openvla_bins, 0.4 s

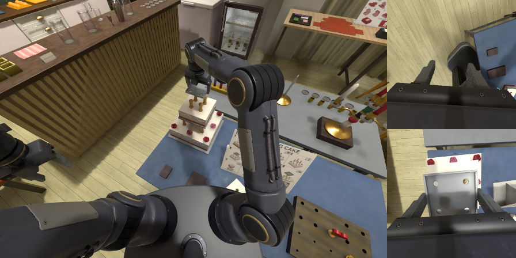R 26 -212 725, 7 34 94, 90 38 -21, 100. L -447 133 451, 0 56 83, 80 -49 33, 66. Base. Head -1 56. Camera 828, 0 -56 -83

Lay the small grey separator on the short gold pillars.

128 145 152 128 128 128 224 128 128 128 128 128 128 153 128 128 128 128 128
